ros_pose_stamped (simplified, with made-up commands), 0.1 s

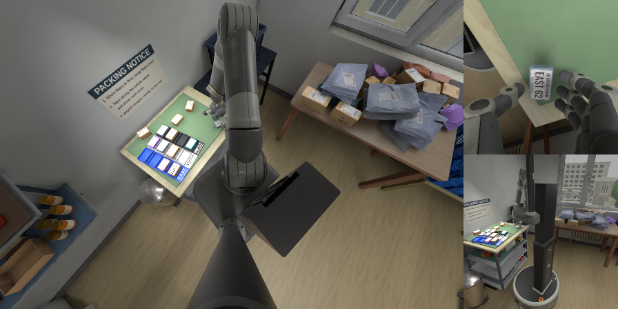R 498 -222 72, 0 0 -100, 98 -21 0, 58, tips 0 -42 176, 30 40 178, 0 40 178, -30 40 178. Base. Camera -18 119 984, 27 -24 -93, -66 -75 0
pose: {position: {x: 0.4979, y: -0.2217, z: 0.0724}, orientation: {x: -0.779, y: -0.627, z: 0.000, w: 0.001}}
gripper: {position: 0.0583}
thumb: {thumb_x: 0.0000, thumb_y: -0.0418, thumb_z: 0.1760}
index: {index_x: 0.0303, index_y: 0.0400, index_z: 0.1778}
middle: {middle_x: 0.0000, middle_y: 0.0398, middle_z: 0.1785}
ring: {ring_x: -0.0303, ring_y: 0.0400, ring_z: 0.1782}
base: {forward: 0.0000, left: 0.0000, turn_left: 0.000}

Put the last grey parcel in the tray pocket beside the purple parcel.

pose: {position: {x: 0.4983, y: -0.2214, z: 0.0687}, orientation: {x: -0.779, y: -0.627, z: 0.000, w: 0.001}}
gripper: {position: 0.0591}
thumb: {thumb_x: 0.0000, thumb_y: -0.0426, thumb_z: 0.1760}
index: {index_x: 0.0303, index_y: 0.0403, index_z: 0.1779}
middle: {middle_x: 0.0000, middle_y: 0.0393, middle_z: 0.1785}
ring: {ring_x: -0.0303, ring_y: 0.0404, ring_z: 0.1783}
